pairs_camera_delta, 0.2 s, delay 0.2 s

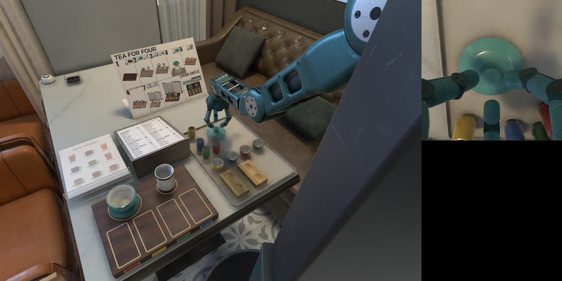R 26 -77 1038, -1 73 69, 13 68 -72, 31, tips 0 -24 153, 21 12 152, -21 12 152. Base. Camera 726, 2 -72 -69

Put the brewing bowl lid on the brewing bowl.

position x=-2 y=+14 z=+14 rotation rx=+0.0 ry=+0.0 rz=+0.1 grip=+1 thumb thumb_x=+0 thumb_y=+0 thumb_z=+0 index index_x=+0 index_y=+0 index_z=+0 middle middle_x=+0 middle_y=+0 middle_z=+0 | base forward=+0 left=+0 turn_left=+0.0
